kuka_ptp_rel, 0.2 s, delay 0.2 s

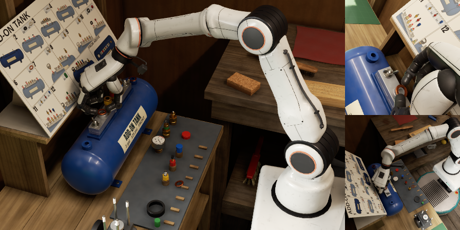R joints 20 25 90 24 55 -87, 705 -120 228, 0 0 -100, 87 49 0, 10, tips 25 43 155, 25 87 157, 9 63 96, -14 59 85, -30 57 77. Torso joints 490. Base. Camera 187 1088 1263, 18 -76 -63, -97 -24 1

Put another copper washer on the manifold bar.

PTP_REL {A1 -0.02, A2 -0.14, A3 0.32, A4 0.16, A5 -0.18, A6 -0.08}
GRIP(5.9)
